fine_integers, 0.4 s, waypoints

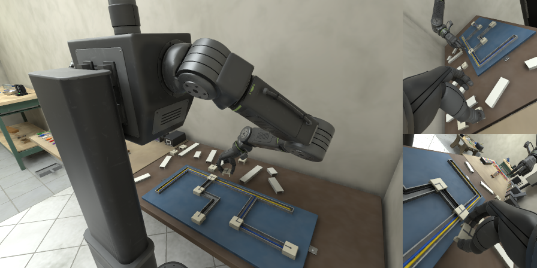R 370 -84 53, 2 1 -100, -20 98 0, 31, tips 13 16 104, 20 59 105, 6 59 105, -8 35 47, -18 35 43. L 361 320 139, 0 0 -100, -9 100 0, 50, tips 13 -8 105, 20 -71 105, 5 -70 105, -9 -34 56, -18 -33 50. Base. Camera -282 -465 580, 72 56 -42, 60 -80 -5
36959,-8366,5343,-3202,31074,69,3062,1295,1593,10442,2018,5913,10536,566,5917,10510,-811,3528,4714,-1832,3512,4298,36101,32019,13865,1346,-31378,77,5041,1256,-756,10453,1996,-7063,10531,523,-7050,10543,-858,-3406,5564,-1813,-3292,5017,0,0,0

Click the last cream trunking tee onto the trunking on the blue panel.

35223,-15701,5395,-12197,28236,404,1577,1474,3910,9808,1872,4869,10201,502,4754,10115,-817,3542,4693,-1808,3514,4295,36096,32015,13874,1347,-31381,68,5068,1219,-819,10369,2006,-7105,10510,528,-7124,10524,-860,-3405,5517,-1742,-3299,4953,-5,2,0
